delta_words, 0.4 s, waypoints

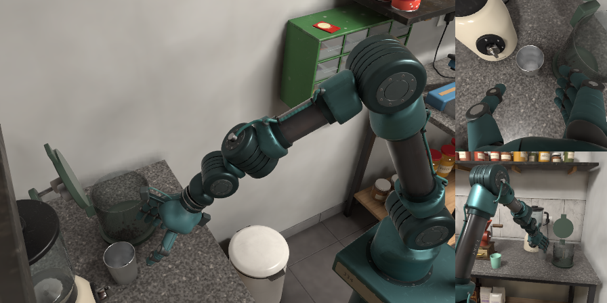R -177 763 555, -64 77 -7, -11 0 99, 93, tips 0 -57 145, 35 54 147, 12 54 147, -12 54 147, -35 54 147. Camera 896, 0 67 75, 100 1 0

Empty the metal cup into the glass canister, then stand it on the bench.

done
